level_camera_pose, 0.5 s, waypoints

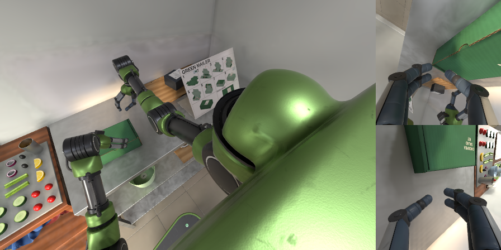R -355 607 591, -47 79 -40, -67 -61 -42, 22, tips 0 -20 146, 12 19 147, -12 19 146. L -302 589 365, 34 79 50, -92 17 36, 24, tips 0 21 146, 12 -20 146, -12 -20 146. Base. Head -50 52. Camera 1583, 0 79 61, 100 0 0
R411652398453579460433439458022t500500500i500500500m500500500 L425647341534579550408517536024t500500500i500500500m500500500 B500500500 E500500

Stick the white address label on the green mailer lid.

R411620398453579460433439458022 L424615341534579550408517536024
